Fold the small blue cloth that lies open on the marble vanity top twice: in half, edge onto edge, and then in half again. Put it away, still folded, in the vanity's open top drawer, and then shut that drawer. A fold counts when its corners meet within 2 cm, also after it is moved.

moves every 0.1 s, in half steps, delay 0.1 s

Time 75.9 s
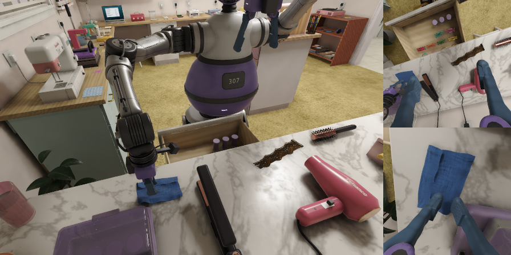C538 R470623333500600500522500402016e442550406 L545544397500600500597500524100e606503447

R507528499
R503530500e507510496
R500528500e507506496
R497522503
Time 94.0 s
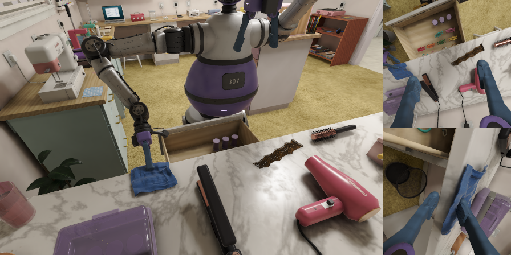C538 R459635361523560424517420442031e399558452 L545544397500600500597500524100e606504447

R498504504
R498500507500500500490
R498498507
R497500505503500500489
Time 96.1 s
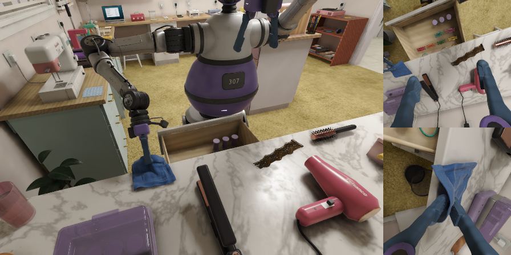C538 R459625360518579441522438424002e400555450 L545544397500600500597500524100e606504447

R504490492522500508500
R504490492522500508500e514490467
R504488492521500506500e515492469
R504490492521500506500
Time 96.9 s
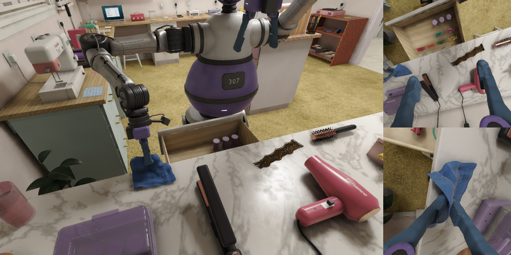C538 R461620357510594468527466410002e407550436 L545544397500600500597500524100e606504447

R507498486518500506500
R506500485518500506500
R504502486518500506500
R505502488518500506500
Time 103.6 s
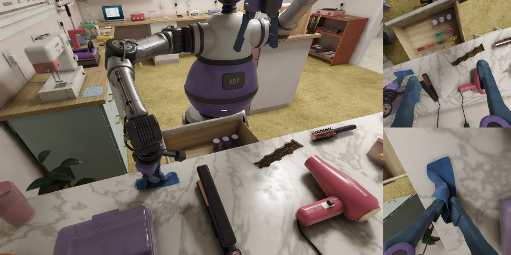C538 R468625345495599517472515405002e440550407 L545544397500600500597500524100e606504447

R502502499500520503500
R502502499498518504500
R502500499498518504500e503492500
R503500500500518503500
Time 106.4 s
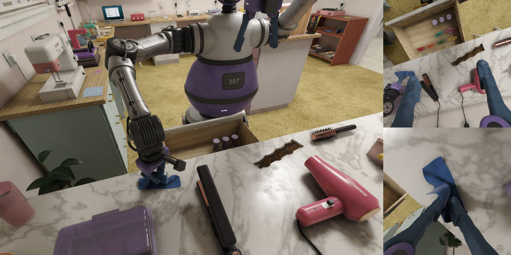C538 R469626345496599515442510419002e441549407 L545544397500600500597500524100e606504447

R498500501500482497500
R501500502500482497500
R501500502500482497500
R501502502500482497500
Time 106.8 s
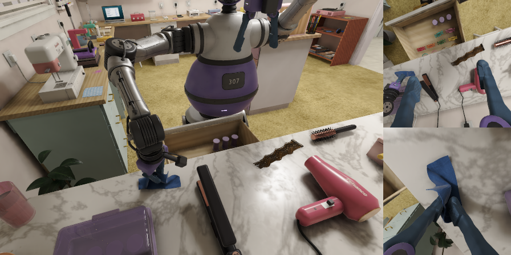C538 R469626345496599515454511412002e440549407 L545544397500600500597500524100e606504447

R500502500500482497500
R500502500500482497500
R500502503499482496500
R500502503499482496500
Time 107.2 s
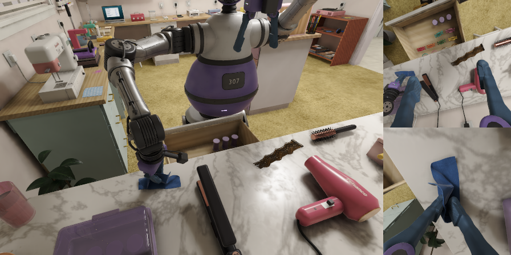C538 R469626345496599514467512406002e439550407 L545544397500600500597500524100e606504447

R500502500499482498500e500496500
R500502500499484498500
R500502500497486497500
R498504501496488495500
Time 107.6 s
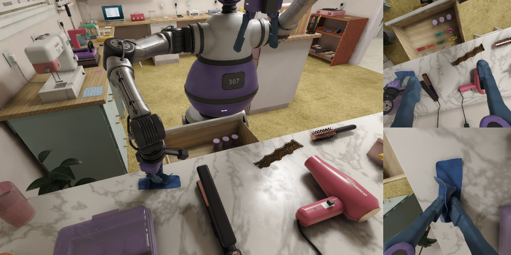C538 R469626346496599513479512403002e438550408 L545544397500600500597500524100e606504447

R500504500496488498500
R500504500496488498500
R501504502497486497500
R500506500497486497500
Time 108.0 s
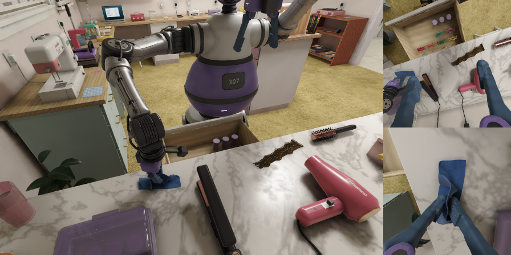C538 R469627346498600510491509401002e436550409 L545544397500600500597500524100e606504447

R500506500497488497500
R500506500496488495500
R500506500495486497500
R500506500496486498500
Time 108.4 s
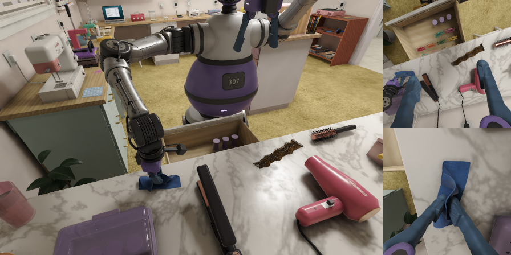C538 R469629346499600507499507400002e435551410 L545544397500600500597500524100e606504447

R500504500497488497500
hold
hold
hold
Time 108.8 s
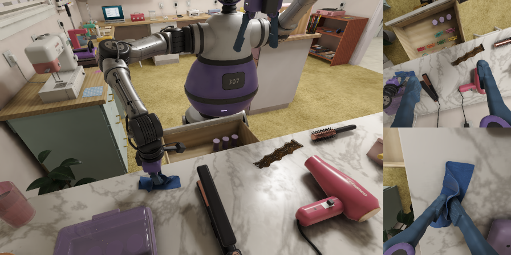C538 R469629346500600506506505400002e433551411 L545544397500600500597500524100e606504447

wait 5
R501504504
R501506510
R499506511
R498504510e495490504
Re498492501
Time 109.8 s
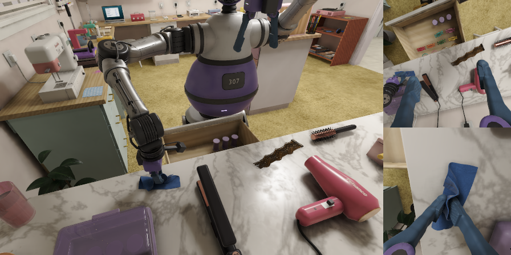C538 R469630348500600505506505400002e432551411 L545544397500600500597500524100e606504447

hold
hold
hold
hold
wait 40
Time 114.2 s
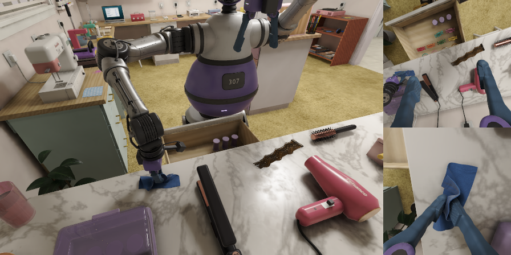C538 R469630348500600505506505400002e432550412 L545544397500600500597500524100e606504447

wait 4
L499502498500500500496
L488516492498498504500
L477534482495496510489
L464554473492492515500
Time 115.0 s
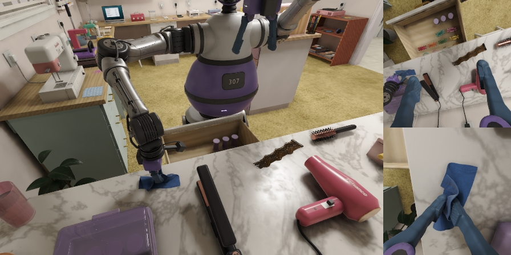C538 R469630348500600505506505400002e432550412 L543546396498600499597502525095e606505447

L456566466488490520491
L451574463487490522500
L449576462488488523492e503532479
L448576460488488523500
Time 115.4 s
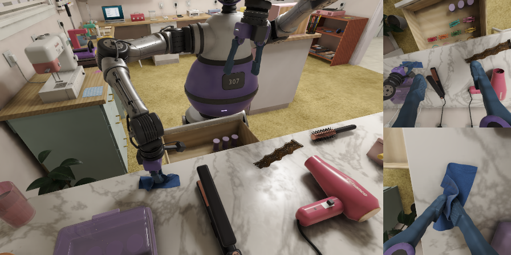C538 R469630348500600505506505400002e432550412 L534561389484598490593518531076e607511442

L449576462487488522492
L449576462487488524500
L449576462487490524492
L450576459487490522500
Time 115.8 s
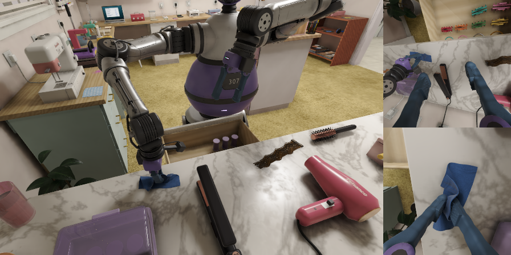C538 R469631348500600505506505400002e432550412 L523578380469593480585537537060e606519437

L448576460487488522492
L448574460487488524500e476544484
L451574460487488524492e473544486
L451576460485488523500
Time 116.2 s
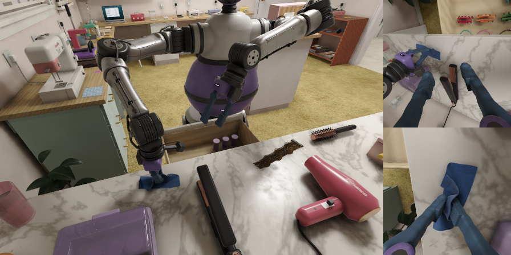C538 R469630348500600505506505400002e432550412 L511595371456584468575554540044e601530433

L450574459487488522493
L452570462487490522500
L456566464488490520496e466572494
L466552472490492516500e476568497
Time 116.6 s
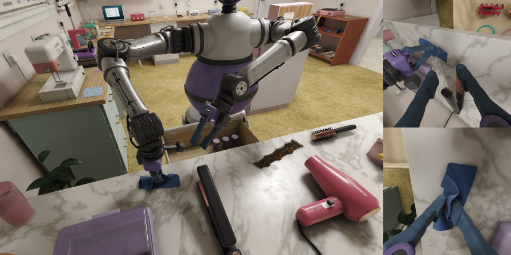C538 R469631348500600505506505400002e432550412 L500611363447573457562568539030e593542431

L478534480492494512500e482550497
L490516488e492528499
hold
hold
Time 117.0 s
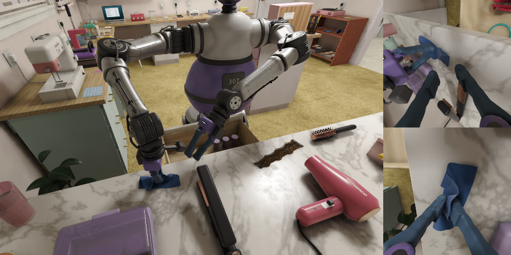C538 R469630348500600505506505400002e432550412 L496617360443567452555574538030e589554430

hold
hold
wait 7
R500504500 L511502507498502501500e521502498
R504506502 L520502514495506504500e542506494
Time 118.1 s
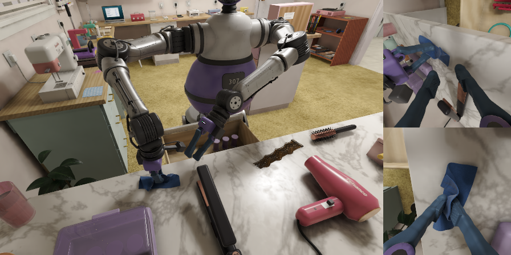C538 R469631348500600505506505400002e432550412 L496617360443567452555574538030e589554430

R514506507498494501500 L525502518494508505500e547502494
R526504512497490500500 L527502519495508504500e543498495
R531502515497488500500 L527504519495508504500e540492498
R534502516499488498500 L527504516495508504500
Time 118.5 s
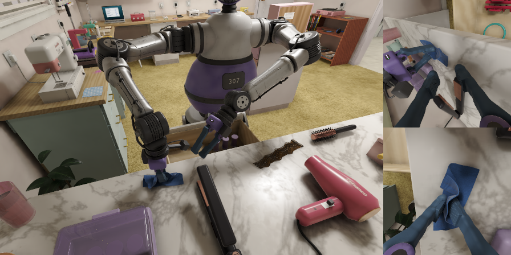C538 R473631350500600504511504401002e432550412 L502618363439563452555577532030e598554429

R534502516499488498500 L525504518495510504500
R534502516497488500500 L525502518494510505500
R535500517497486500500 L527502519494508505500
R537500516497486500500 L527502519495508504500
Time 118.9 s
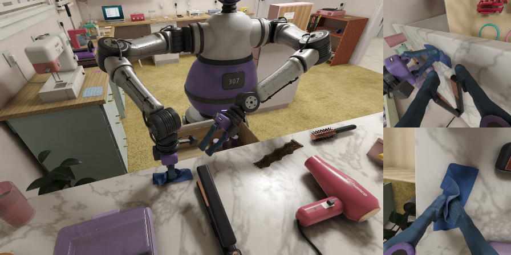C538 R481631354500600502521502402002e433549411 L509618368433558454554581524030e610554429

R533502514497488500500 L525504518495508504500
R526500512499490498500 L522504513495506504500
R515490511 L512502508498504501500
R502480509 L503502503500502500500
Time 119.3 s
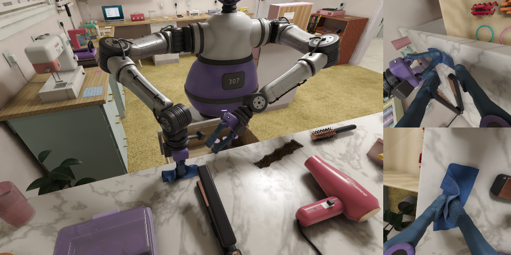C538 R487631357500600500528500404002e434549411 L513619371430555455553583519030e617557430

R495478510
R498482513500500500500 L500500500
R497484515
R494486515
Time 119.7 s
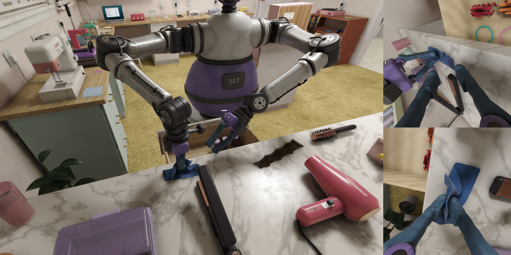C538 R486627359500600500528500404002e432548412 L513619371429555456553583519030e617556430

hold
R500500503
hold
hold
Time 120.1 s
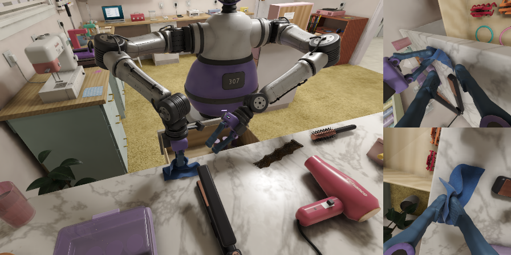C538 R486625361500600500528500404002e430547413 L513619371429555456553583519030e617556430

hold
R500500500
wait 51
R500500500500504500500 L500500500505496503500
R500500500502508499500 L499500498509494508500
R500500500502508499500 L499500498511492509500
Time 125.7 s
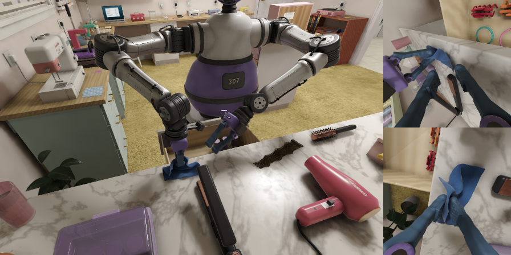C538 R486625361500600500526500404002e430547413 L513619371429555456551583522030e617557430

R499500498502508499500e503490500 L497500500512490508500
R499498498502510499500e503490500 L497500500512490508500
R502498499502510499500 L497500500511492509500
R500500500500510500500 L497500500511492509500
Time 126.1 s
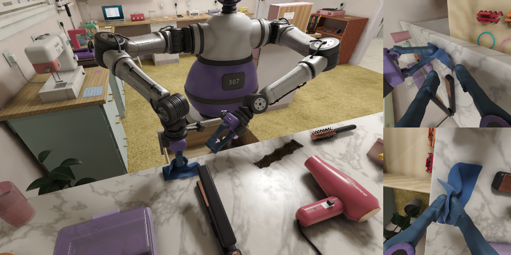C538 R486625361502600502520501402002e430546413 L513619371429554456544584533030e618560430

R500500500500510500500 L497498500512490508500
R500498500502508499500 L497500500511490507500
R500500500502508499500 L497500500511492509500
R500500500502510499500 L499500498511492509500
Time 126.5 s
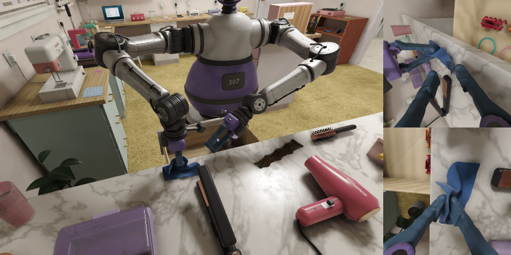C538 R486625361502600502513502401002e430546413 L512619371428554455536583542030e619564431

R502500499502510499500 L499500498512490508500
R500500497502508499500 L497500500512490508500
R500500500502508499500 L496500498511492509500
R500498500502510499500 L497500500511492509500
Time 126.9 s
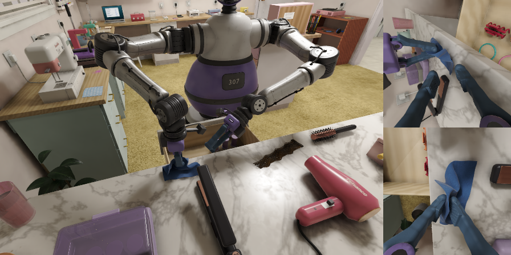C538 R486625360503600503506503400002e430546413 L511619370428553455527581552030e619567431

R500498500503510500500 L499500498511490507503
R500500500503508500500 L499500498511490507503
R500500500502508499500 L497500500511492509503
R500500500502510499500 L497500500511492509500
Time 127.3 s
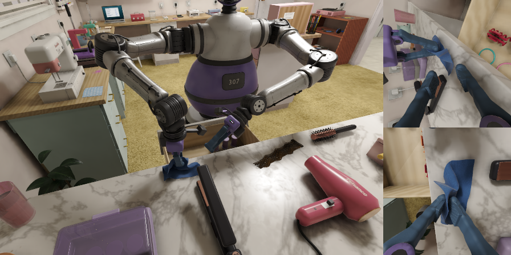C538 R486625360504600504499504400002e430546413 L511619370428552454518578560033e620571432

R500500497500510500500 L497500500512490508500
R500500497500510500500 L496500498512490508500
R500500500502508499500 L497500500511492509500e500508503
R500500500502508499500 L497500500511492509500
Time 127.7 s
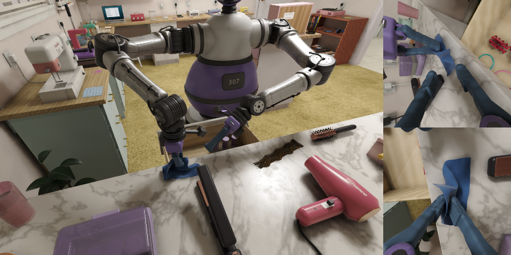C538 R486625360505600505491505401002e430546413 L510619370427551454507572569033e620575433

R500500500502510499500 L499500498511492509500
R500500500502510499500 L497500500512490508500
R500498500502508499500 L497500500512490508500
R500498500502508499500 L497500500511492509500
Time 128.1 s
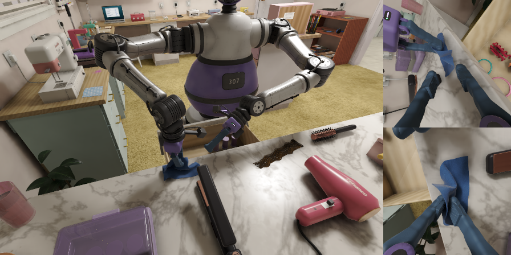C538 R486625360506600505485506401002e430546413 L510619370427550453499567574033e619577433

R499500498502510499500 L499500498509492508500
R500500497502510499500 L499500498512490508500
R502500499502510499500 L496500498512490508500
R501500502500508500500 L496500498511492509500
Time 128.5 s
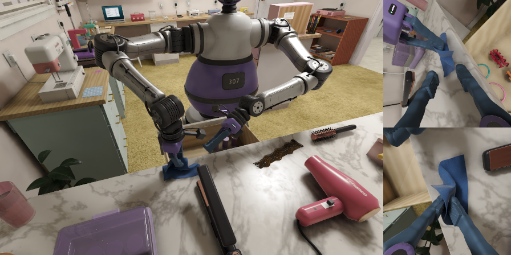C538 R486625360508600506478507403002e430547413 L509619370427550453489560579033e619580434

R500500500500508500500 L497500500511492509500
R500498500502510499500 L497500500512490508500
R500500500502510499500 L497500500512490508500
R499500498502508499500 L497500500511492509500
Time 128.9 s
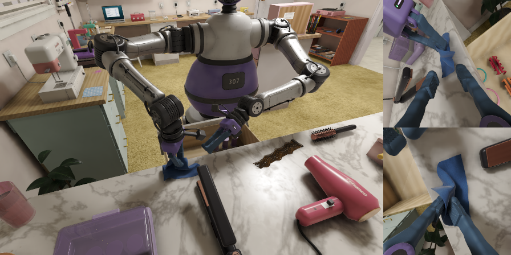C538 R486625360508599506471508405002e430547413 L509619370427549452480552583033e618584435

R500500497502508499500 L499500498509492508500
R502500499502510499500 L499500498511490507500
R500500500502510499500 L497500500512490508500
R500498500502510499500 L497500500511492509500
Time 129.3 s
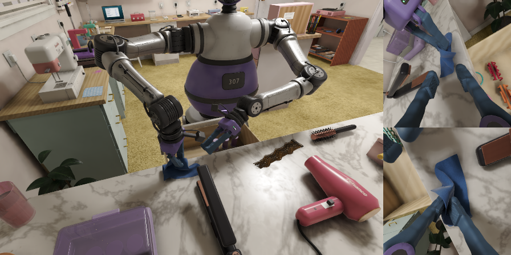C538 R486625360510599507465510407002e430547413 L508619369428549451471543585033e617587437

R500498500502510499500 L499500498511492509500
R500500500500508500500 L499500498511490509500
R499500498500508500500 L497500500512490508500
R499500498502510499500 L497500500512492508500
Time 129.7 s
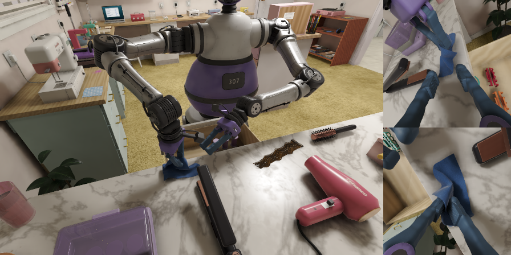C538 R486624359511599506459510409002e429547414 L508619369428548450462533586033e617590438

R500500500502510499500 L497500500511492509500
R500500500502508499500 L497500500511490509500
R502500499502508499500 L497500500512490508500
R502500499502510499500 L497500500512492508500
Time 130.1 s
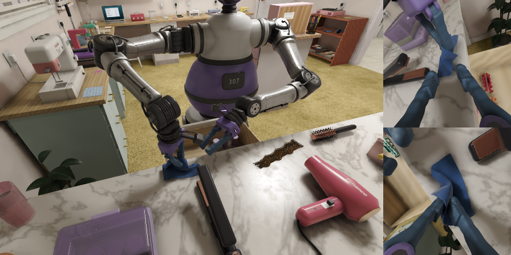C538 R486624359512599507453512413002e429547414 L507619369428547449454523586033e615594439

R500500500502510499500 L497500500511492509500
R500498500502510499500e502494499 L499500498511490509500
R500498500500508500500 L499500498512490508500
R502500499500508500500 L499500498511492507500
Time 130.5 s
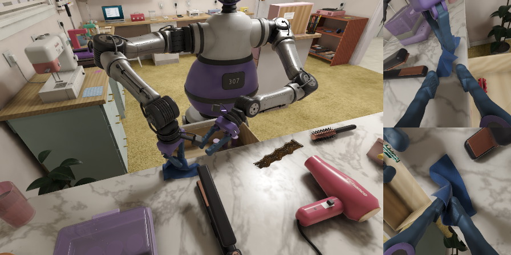C538 R486624359514599507447513416002e429547414 L507619369428547448447512584033e614596441

R500500500502510499500 L496500498509492508503
R499500498502510499500 L496500498511492509500
R500500500502508499500 L497500500509492508500
R502500499502510499500 L500500500505494503500
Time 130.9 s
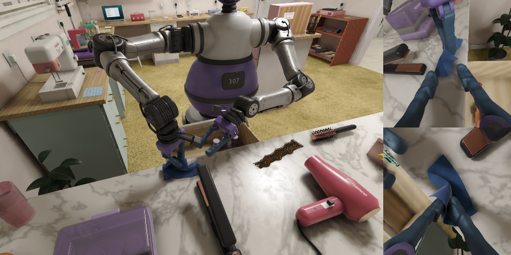C538 R486624359515599507441514420002e429547414 L506619369429547448442502581036e612598442

R502498499502510499500
R500498500502508499500
R500500500502508499500
R500500500502510499500
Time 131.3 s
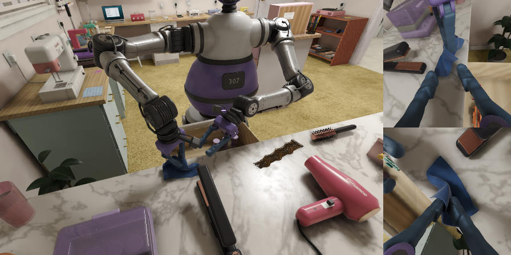C538 R486624359516598507435516425002e428547414 L506619369429547447440500580036e612599442

R499500498500510500500
R500500497500508500500
R502500499502508499500
R500500500502510499500
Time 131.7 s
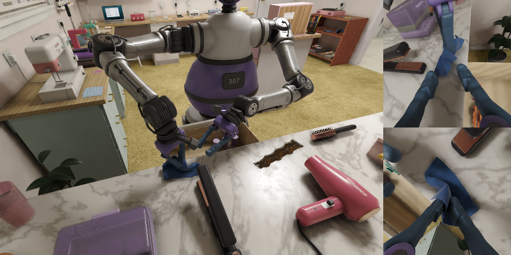C538 R486624358517598506431516429002e428547415 L506619369429547447440500580036e612599442

R500498500502510499500
R500498500502510499500
R499500498502508499500
R499500498502508499500
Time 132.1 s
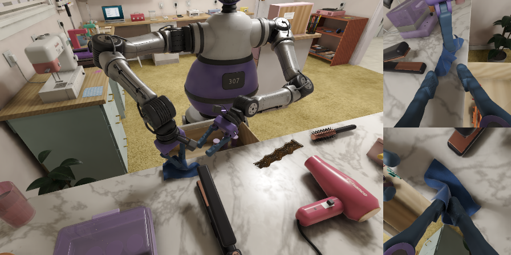C538 R486624358518598506426518435002e428547415 L506619369429547447440500580036e612599442

R500500500502510499500
R500500500502510499500
R502500499502508499500
R502500499502508499500
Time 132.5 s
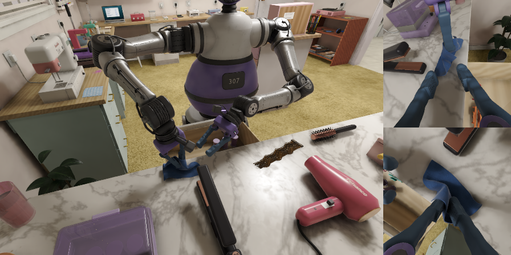C538 R486624358520598506422519440002e427548415 L506619369429547447440500580036e612599442

R502498499500508500500
R500500500500506500500
Re501490502
Le503494495
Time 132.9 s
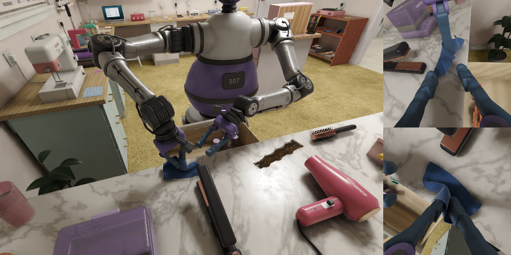C538 R486624358520598505419520444002e427548415 L506619369429547447440500580036e612599442

R500498500
hold
hold
hold
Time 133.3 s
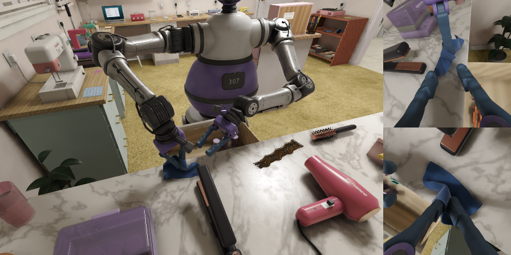C538 R486624358520598505419520444002e427546415 L506619369429547447440500580036e612599442

hold
hold
hold
hold
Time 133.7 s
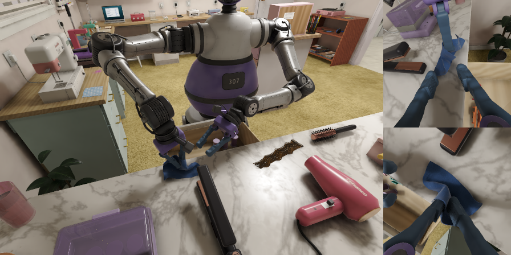C538 R486624358520598505419520444002e427546415 L506619369429547447440500580036e612599442

hold
hold
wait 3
L500500503495500494500
L500502506487500485497
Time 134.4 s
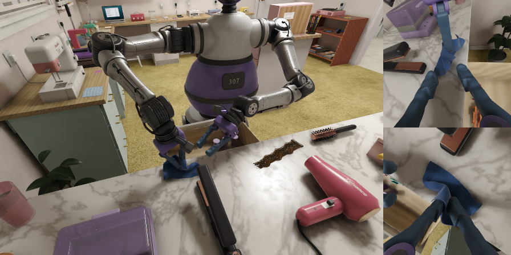C538 R486624358520598505419520444002e427546415 L506619369430547447440501580036e612599442

L501504507482500476500
L504504507477500470495
R507500502 L502502509473500465500
R517500504 L503504510472498464500
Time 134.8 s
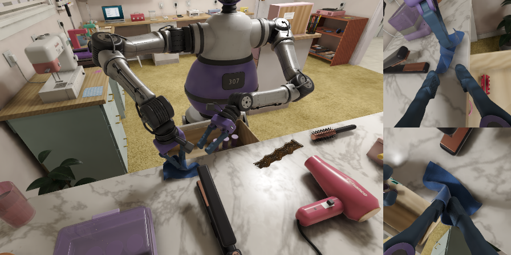C538 R486624358520598505419520444002e427546415 L507620370439551440443525578031e611598441

R521500506 L503502510473498465500
R521500506 L502502512473500465497e489472483
R518500506 L499504511475500464500e494408455
R517500504 L502506512476500465500e484364443
